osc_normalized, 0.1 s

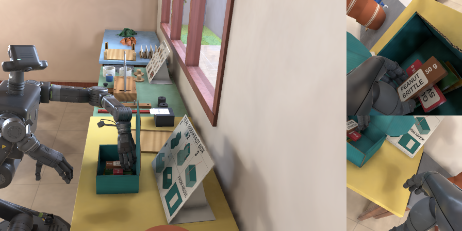R 274 -415 195, 0 0 -100, 100 0 0, 88, tips 15 -5 124, 21 97 125, 4 99 125, -12 99 122, -28 99 105. L 526 -139 64, 14 0 -99, 0 100 0, 37, tips 15 -21 124, 21 -73 125, 4 -73 126, -13 -71 122, -28 -69 109. Base. Camera 504 -1443 925, 15 89 -42, 99 -14 7

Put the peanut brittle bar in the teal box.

[0.000, 0.000, 0.000, 0.000, 0.000, 0.000, -0.35, 0.000, 0.016, -0.003, 0.000, -0.018, 0.003, 0.000, -0.028, 0.000, 0.000, -0.028, 0.000, 0.000, -0.020, 0.011, 0.000, 0.000, 0.000, 0.000, 0.000, 0.000, 0.19, 0.001, 0.008, 0.000, 0.000, -0.011, -0.001, -0.001, -0.011, 0.001, -0.001, -0.009, 0.001, 0.000, -0.013, 0.000, 0.000, 0.000, 0.000]
